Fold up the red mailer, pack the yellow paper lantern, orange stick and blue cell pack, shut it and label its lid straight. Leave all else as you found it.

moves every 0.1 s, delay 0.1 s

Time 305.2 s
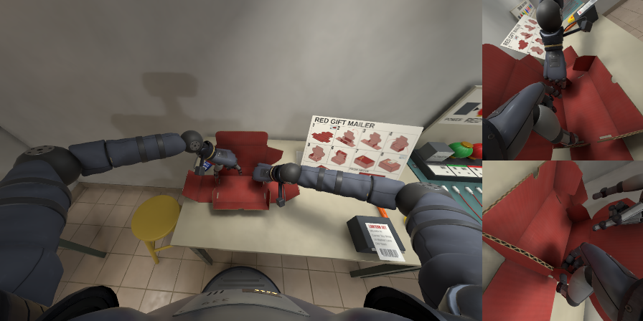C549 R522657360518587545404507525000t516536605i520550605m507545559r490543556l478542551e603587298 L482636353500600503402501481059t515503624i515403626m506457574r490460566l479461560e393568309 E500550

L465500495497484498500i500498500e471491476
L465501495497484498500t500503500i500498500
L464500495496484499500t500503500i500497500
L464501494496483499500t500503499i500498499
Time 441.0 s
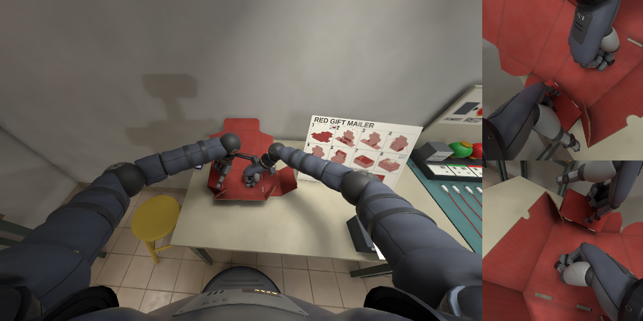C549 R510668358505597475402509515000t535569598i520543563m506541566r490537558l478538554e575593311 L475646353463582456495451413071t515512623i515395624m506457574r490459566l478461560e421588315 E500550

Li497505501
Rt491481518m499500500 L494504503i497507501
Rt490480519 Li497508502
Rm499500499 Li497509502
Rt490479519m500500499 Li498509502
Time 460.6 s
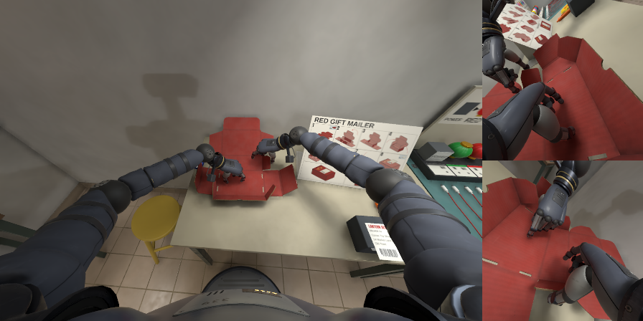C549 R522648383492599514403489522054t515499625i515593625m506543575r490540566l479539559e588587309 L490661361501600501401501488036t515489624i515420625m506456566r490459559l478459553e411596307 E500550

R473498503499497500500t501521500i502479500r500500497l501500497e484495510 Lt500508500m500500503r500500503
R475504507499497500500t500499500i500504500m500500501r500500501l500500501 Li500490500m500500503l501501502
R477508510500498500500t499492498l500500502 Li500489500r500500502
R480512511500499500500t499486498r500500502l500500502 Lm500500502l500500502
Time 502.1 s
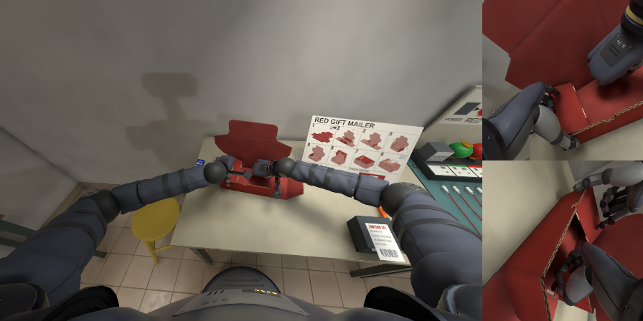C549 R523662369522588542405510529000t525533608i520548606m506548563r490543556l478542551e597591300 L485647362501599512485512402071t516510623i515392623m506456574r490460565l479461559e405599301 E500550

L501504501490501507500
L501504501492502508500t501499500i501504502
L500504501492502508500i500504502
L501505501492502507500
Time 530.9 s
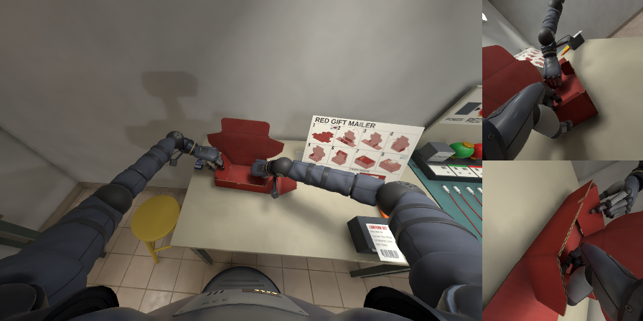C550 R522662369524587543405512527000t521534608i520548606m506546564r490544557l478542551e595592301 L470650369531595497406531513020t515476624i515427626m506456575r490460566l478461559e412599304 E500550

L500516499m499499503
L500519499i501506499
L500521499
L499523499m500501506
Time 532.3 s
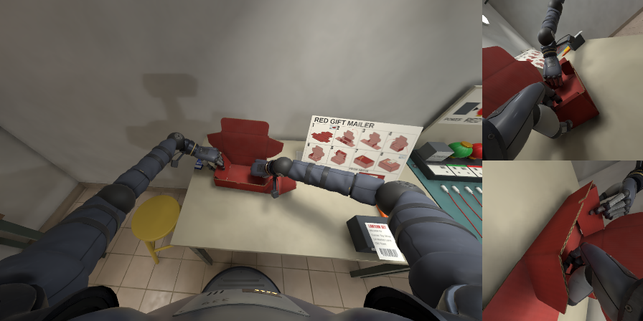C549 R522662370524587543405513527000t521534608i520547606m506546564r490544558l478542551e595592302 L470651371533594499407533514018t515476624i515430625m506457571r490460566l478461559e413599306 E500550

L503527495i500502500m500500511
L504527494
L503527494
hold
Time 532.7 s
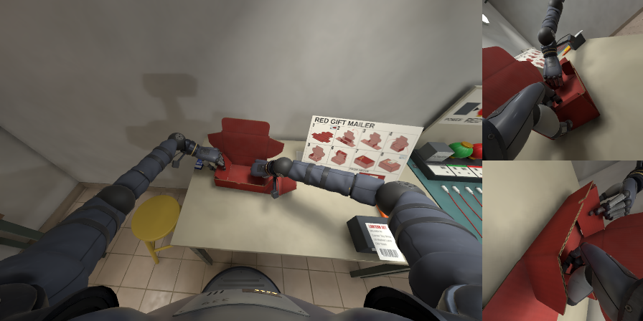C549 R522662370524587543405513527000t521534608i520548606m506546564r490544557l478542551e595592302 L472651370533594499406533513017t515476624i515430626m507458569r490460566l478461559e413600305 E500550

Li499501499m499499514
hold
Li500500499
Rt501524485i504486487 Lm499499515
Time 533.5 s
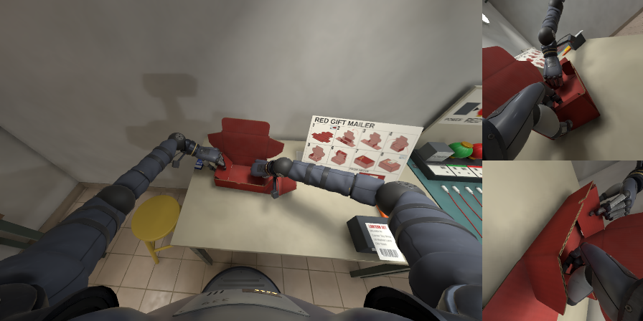C549 R522662370524587543405513527000t521534608i520548606m506546564r490544557l478542551e595592302 L472651370533594499406533513018t515476624i515428625m506459570r490460566l478461559e413600305 E500550

L502528494t500495500i500498501m500497506
L502529494t500495500i500499500m500497504
L501528494t500495500
Lt500496499i500507499
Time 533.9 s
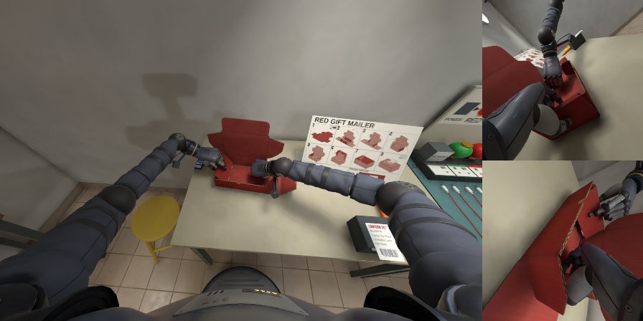C549 R522662370524587543405513527000t521534608i520547606m506546564r490544557l478542551e595592302 L472651370533594499406533513016t515472625i515426625m506456566r490460566l478461559e413600305 E500550

Lt501484495i502518496m500501506r500500498l501500498
Lt503473490i504528492m500501503r500500497
Lt504470488i505529490m500501501l501500497
Lt503469488i504526490m500501501r500500497
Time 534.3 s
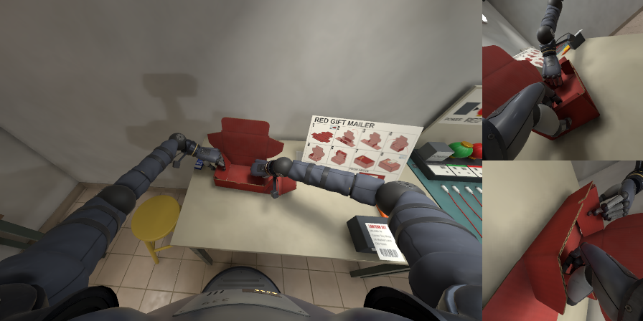C549 R521662370524587543405513527000t521534608i520547606m506546564r490544558l478542551e595592302 L472652370532595499406532513011t515471624i516435624m507454564r490460564l479461558e413600305 E500550

Lm500502501r500500497l500500498
Lm500502501l500500498
Li504521491r500500497l500500498
Lm500502500l500499498
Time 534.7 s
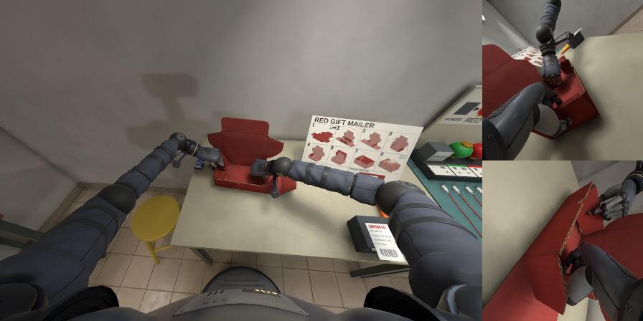C549 R521662370524587543405513527000t521534608i520547606m506546564r490544557l478542551e595591302 L472652370531595499406530514010t515471624i516438624m506453562r490460560l479461555e413599305 E500550

hold
Lr500499497l500499498
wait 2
R499504503 Lr499499499l500499499
R499509503
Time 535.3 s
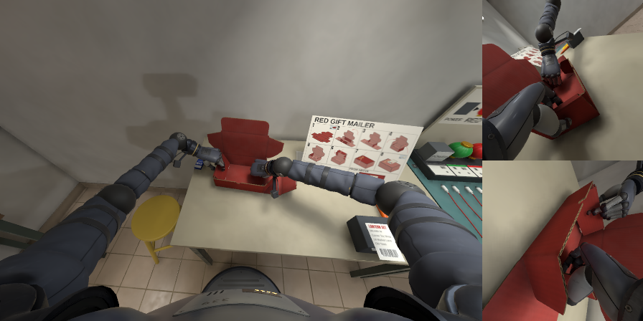C549 R521662370524587543405513527000t521534608i520547606m506546564r490544557l478542551e595591302 L472652370530595499406530514011t515471624i516438624m506453562r490459557l478459552e413599305 E500550

R500513502
R501516502 Lr500498499
R501520502
R502522501t499525484i503487490
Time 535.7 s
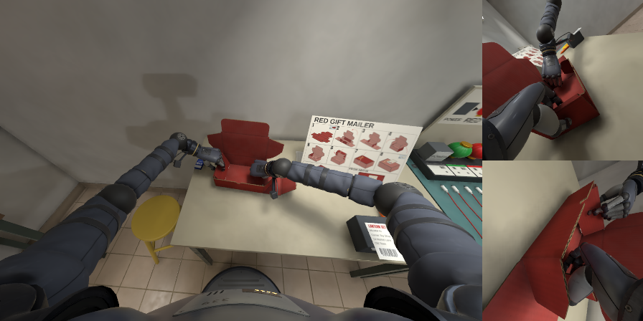C549 R521663371523587544405512527000t521533607i520548605m507546563r490544557l478542550e594593302 L472652371530595499405530513011t515471624i516438624m506453562r490458556l478458551e414599306 E500550

hold
hold
hold
hold
L499514498498500499500t505464484i505526488
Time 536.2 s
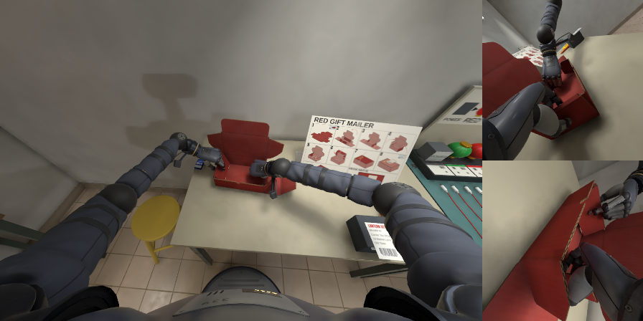C549 R520663371524587544405512528000t521533607i520548605m506546563r490544556l478542550e593593303 L472652371530595499405530513011t515471624i516438624m506453562r490457556l478458551e414599306 E500550

L499504501500501501500t503471489i504521491m500501500
L498501503499503506500t501490498i501507498m500500501
R504520500 L496501505498504512500t500502500i500499500
R504517500 L497500504500501516500t499504500i499499499
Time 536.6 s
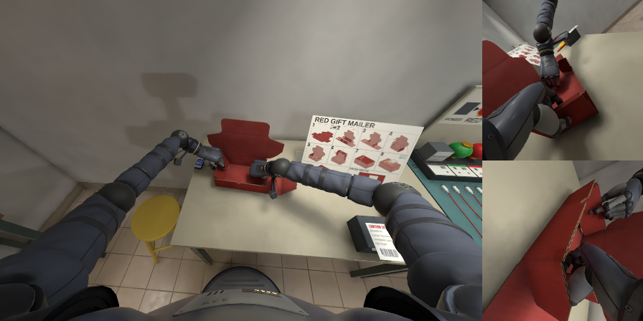C549 R520663370524587544405512528000t520533607i520548605m506546563r490544556l478542550e594593302 L471651370522597498404522516009t516469624i516435624m506453562r490457556l478458551e414598306 E500550

L498499503502498518500t499503500i500504499
L498500503502497516500t500503500i501504499
R503518500 L497500503501496514500t500509500i501499500m500501502r500501502l500501501
L496500503501495511500t500512500i500493500m500502506r500502504l501502503
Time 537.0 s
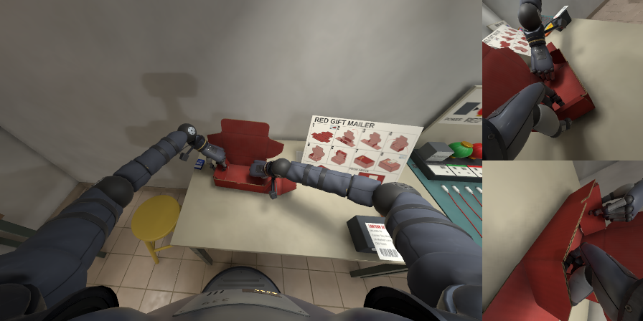C549 R520664371524587544405512528000t520533607i520548605m506546563r490544556l478542550e594593302 L470650370498600501401498514016t515472624i515430625m506453563r490457556l478458551e413594308 E500550

R504519500 L496500503501496507500t500507500i500495500m500502507r500501503l501502505
L497501503500497505500t500507500i500491500m500502507r500502506l500500504
L497501503500497505500i500492500r500500504l500500503
L498501503500497505500t500506501i500491500m500501503r500500504
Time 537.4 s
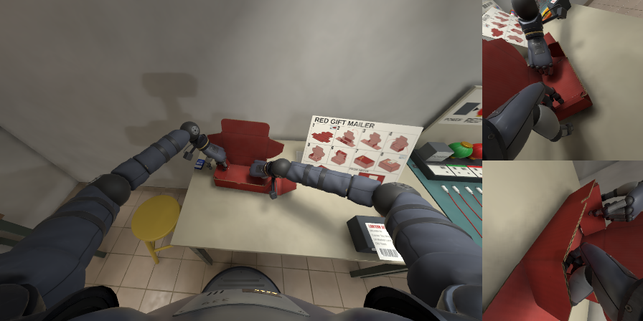C549 R521664371524587544405512528000t520533607i520548605m506546563r490544556l478542550e594593302 L469649370487599502401487508030t515483624i515420625m506456571r490459561l478460556e412593309 E500550

L499501502500497505500t500505501i500492500m500500502r500500502l500500502e497494502
L499501502500497505500t500505500i500495500m500500502r500500502
L498501502500497505500t501505500i500498500l500500502
L499501502499497504500i500503500r500501501
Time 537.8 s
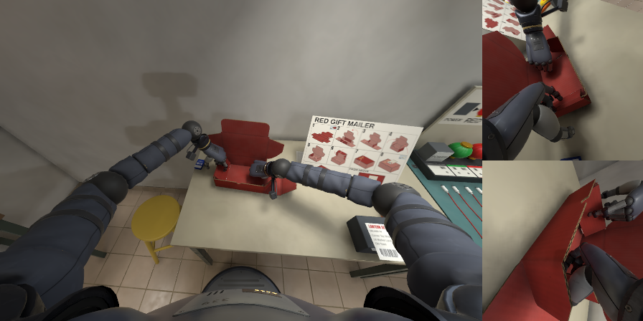C549 R521664371524587544405512528000t520533607i520548605m506546563r490544556l478542550e594593302 L468649370480598502402480504041t515489625i515410625m506456574r490459565l478460558e410591310 E500550

L499500503499497504500t500505500i500502500r500501501
L499500502499497504500l501501501
L498501502500497504500t500505500i500499501
L497501502500497504500t500504500
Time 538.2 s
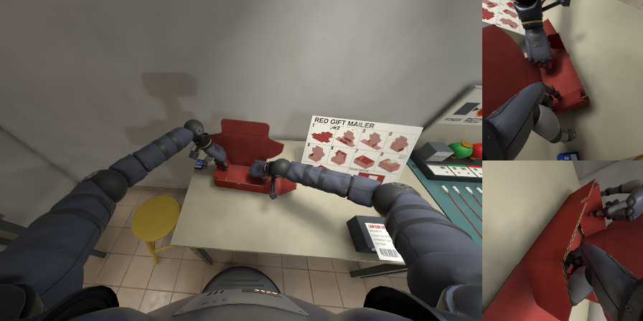C549 R520664371524587544405512528000t520533607i520548605m506546563r490544556l478542550e594593302 L467648370474597500403474499046t515494625i515410625m506456574r490460566l478461560e410590310 E500550

L498500502499498504500t500505500i500498501
L498501502499498504500t500504500i500499500
L499501502499497504500t500505500i500497500
L498501502499497504500
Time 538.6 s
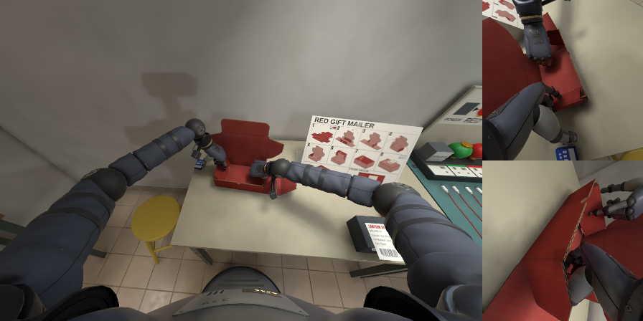C549 R520664371524587544405512528000t520533607i520548605m506546563r490544556l478542550e594593302 L466647369468595499405468495054t515500625i515405625m506456574r490460566l479461560e410589311 E500550

L498501502499497504500t500505500i500496500
L499500502499497504500
L499500502499497504500t500505500i500497500
L499500502499497504500
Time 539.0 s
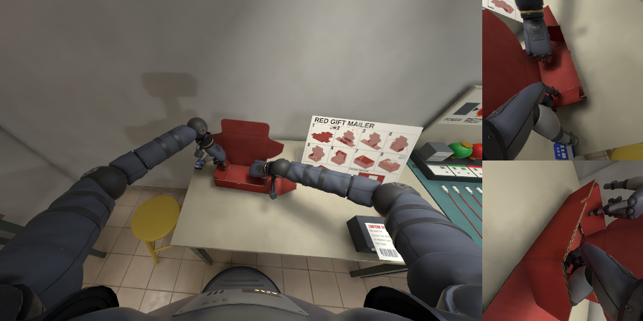C549 R520664371524587544405512528000t520533607i520548605m506546563r490544556l478542550e594593302 L465646369463593497408463491063t515505625i515399625m506456574r490460566l479461560e411588312 E500550

L499500502499497504500t500504499i500497499
L499500502499497504500
L499500503499497505500t500504499i501496499
L499500502499497505500i501497499
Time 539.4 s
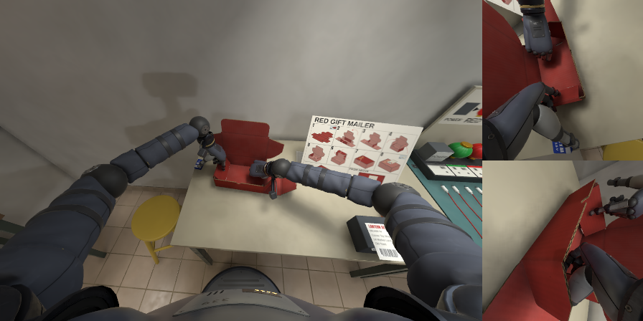C549 R520664371524587544405512528000t520533607i520548605m506546563r490544556l478542550e594593302 L464644368458590494411457487069t515509624i515395624m506456574r490460566l479461560e411587312 E500550

L499500502499496504500
L501501501499491502500
L503501500499485501500
L503501500499481501500i499502501
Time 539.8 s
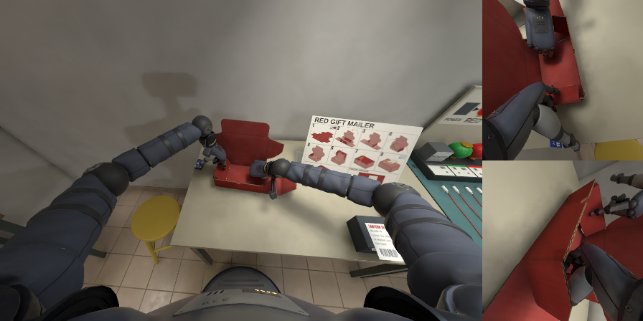C549 R520664371524587544405512528000t520533607i520548605m506546563r490544556l478542550e594593302 L464643367454588488415453478073t515512623i516391623m506456574r490460566l479461560e412586313 E500550

L503501500500481501500i499503501
L503502500500481501500
L503502500499481501500i499503501
L503502501499481500500
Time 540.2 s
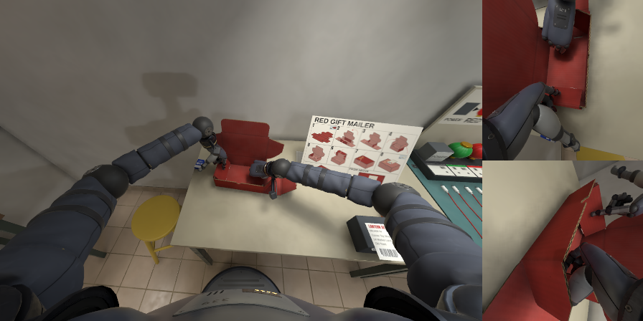C549 R520664371524587544405512528000t520533607i520548605m506546563r490544556l478542550e594593302 L466643365459588475425452454072t515512623i516394624m506456574r490460566l479461560e412587312 E500550

L504503502500481500500
L505503502500481500500i498501500
L505503502500481499500e498501499
L505503501500481499500
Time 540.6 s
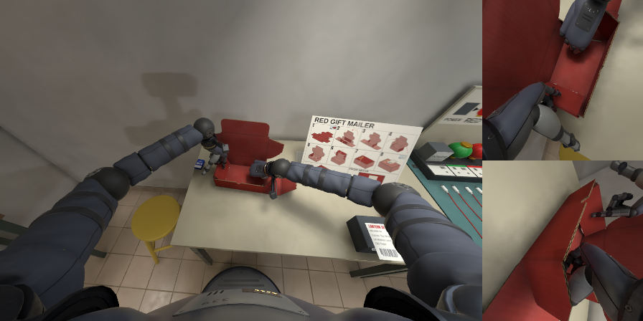C549 R520664371524587544405512528000t520533607i520548605m506546563r490544556l478542550e594593302 L468643364468588465441452435071t515512623i516397625m506456574r490460566l479461560e412589312 E500550

L504503501501481500500i497498499
L505504501505483501500i497497498
L506505501508484502500i497496498
L506506500510484501500i498496498
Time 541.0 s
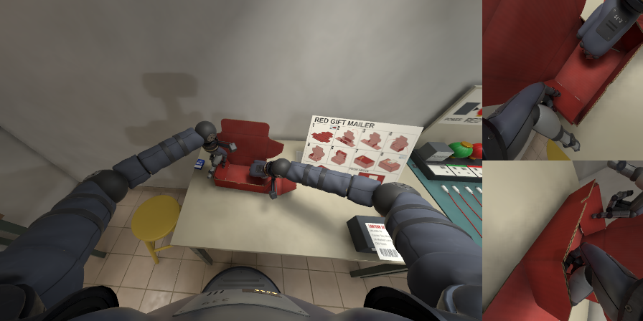C549 R520664371524587544405512528000t520533607i520548605m506546563r490544556l478542550e594593302 L471643363479590463461457419070t515512623i515397625m506456574r490460566l479461560e411590310 E500550

L506507500510484501500i498495498
L506507500510487501500i498494498
L505508500511491502500i498493497
L504508501511493502500
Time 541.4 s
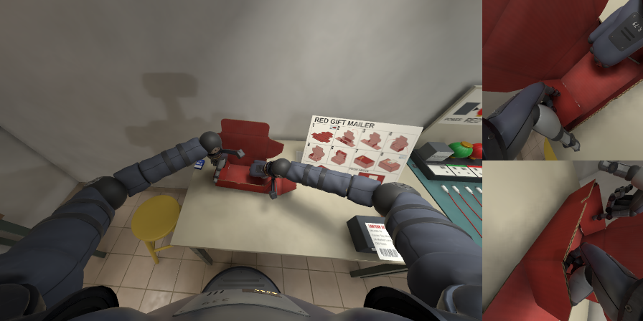C549 R520664371524587544405512528000t520533607i520548605m506546563r490544556l478542550e594593302 L474645362484595474480471406072t515512623i515395624m506456574r490460566l479461560e409594308 E500550

L503509501511493501500
L502510501514494500500i499498499
L502511501515495499500i499499500
L501507502509497499500i499500500
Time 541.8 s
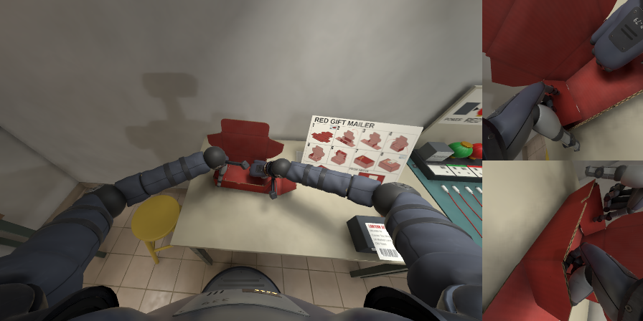C549 R520664371524587544405512528000t520533607i520548605m506546563r490544556l478542550e594593302 L476648361485599493489491401073t515512623i515392622m506456574r490460566l479461560e408598304 E500550

Li499501500
hold
L500503503i499501500
L500503503
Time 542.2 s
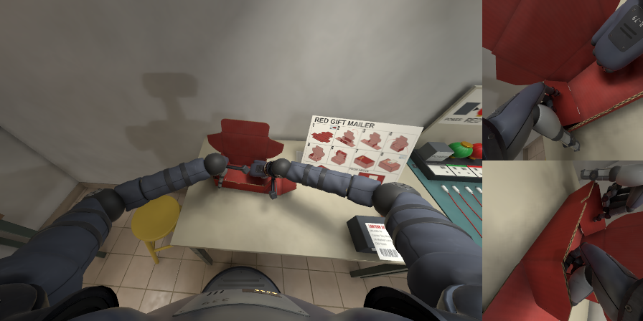C549 R520664371524587544405512528000t520533607i520548605m506546563r490544556l478542550e594593302 L476649361486599498490497401072t515512623i515394624m506456574r490460566l479461560e407600302 E500550

L501504508500500500500
L502504513501501500500i500499499
L502503516502502500500i500497499
L501503517502502500500i500495498e502496505
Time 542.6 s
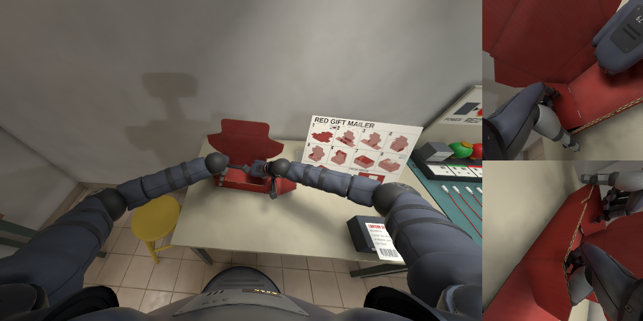C549 R520664371524587544405512528000t520533607i520548605m506546563r490544556l478542550e594593302 L476649364486599500489499401071t515513623i515398625m506456574r490460566l479461560e408600303 E500550

L498505513501501501500i500494498
L495505508500500502500
L492506506500500502500t500496502i500495498
L490507506500500502500t499494502
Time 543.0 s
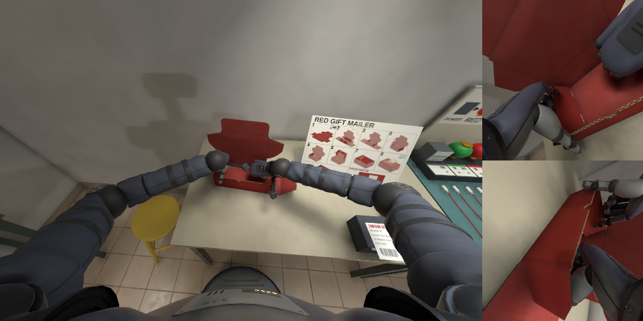C549 R520663371524587544405512528000t520533607i520548605m506546563r490544556l478542550e593593302 L476649367484599502487500401076t516516622i516394624m506456574r490460566l479461560e409598304 E500550

L492506505i498498499
Lt498492502
hold
Lt497493502i496500500
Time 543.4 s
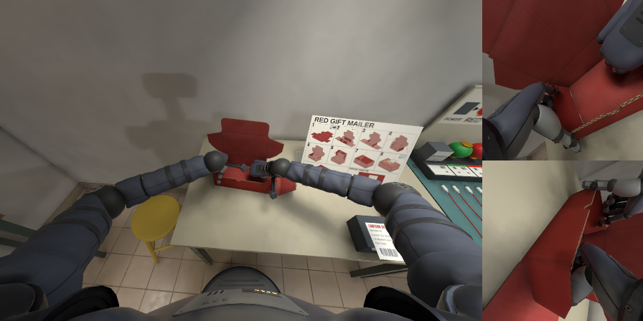C549 R520663371524587544405512528000t520533607i520548605m506546563r490544556l478542550e593593302 L474650368483599503487500401074t516513623i517392623m506456574r490460566l479461560e408598304 E500550

Li496501500
hold
Li496502500
L496500502502500497500i496503501
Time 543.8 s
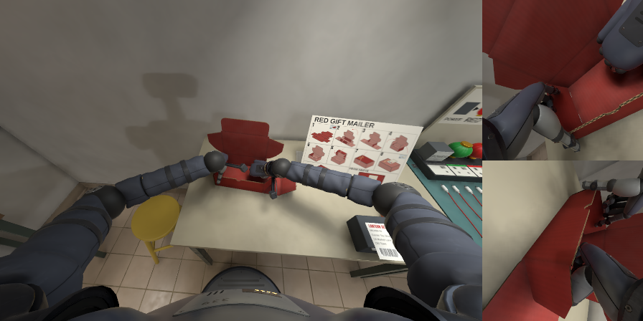C549 R520663371524587544405512528000t520533607i520548605m506546563r490544556l478542550e593593302 L474650368483599503486500401074t515513623i516391623m506456574r490460566l479461560e408598304 E500550

L495497501503500493500i496504501
L494497502501500489500
L494498503499500485500
L494500504497500482500i497502500
